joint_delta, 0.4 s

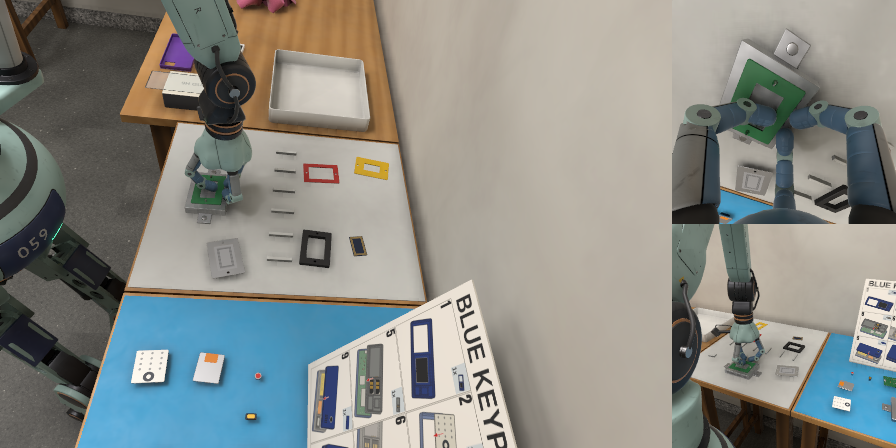R joints -31 29 126 -10 21 23, 292 199 17, -6 -2 -100, 95 30 -6, 15, tips 0 -17 133, 12 8 132, -12 8 131. Torso joints 263. Base. Camera 563 -304 638, -6 63 -77, 95 27 15

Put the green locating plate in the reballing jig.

R500498500501502499533t500484501i515507501m485507501
